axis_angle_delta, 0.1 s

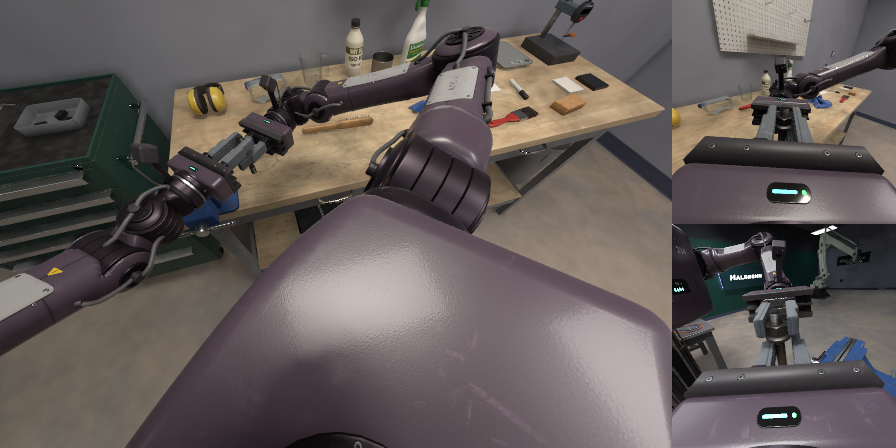R 428 -266 216, 3 100 0, 100 -3 0, 20. L 423 -287 249, -2 -100 0, -100 2 -1, 21. Camera 87 -61 560, 23 -43 -87, -88 -47 0

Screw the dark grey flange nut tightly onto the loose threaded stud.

right position: 0.0 -2.3 -0.1; rotation: -0.58 0.28 -0.77 0.2; gripper: 1.9
left position: -0.4 0.0 0.1; rotation: -0.13 0.54 -0.83 0.7; gripper: 0.0
